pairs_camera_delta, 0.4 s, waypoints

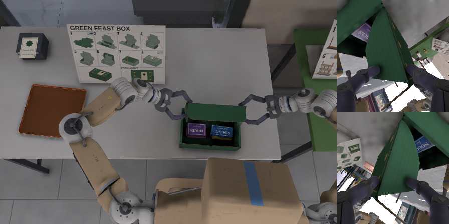R 303 1 1166, -79 18 58, 29 95 11, 45, tips 0 -31 146, 0 30 147. L 72 -13 1169, 78 28 56, 40 -91 -12, 44, tips 0 31 146, 0 -30 146. Base. Camera 1297, 1 -34 -94

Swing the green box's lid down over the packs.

R: position x=-3 y=+54 z=+17 rotation rx=+18.0 ry=+0.8 rz=-0.5 grip=-1 thumb thumb_x=+0 thumb_y=+0 thumb_z=+0 index index_x=+0 index_y=+0 index_z=-1 | L: position x=-3 y=+54 z=+17 rotation rx=+18.0 ry=+2.0 rz=+0.3 grip=-1 thumb thumb_x=+0 thumb_y=-2 thumb_z=+0 index index_x=+0 index_y=+0 index_z=+1 | base forward=+0 left=+0 turn_left=+0.0
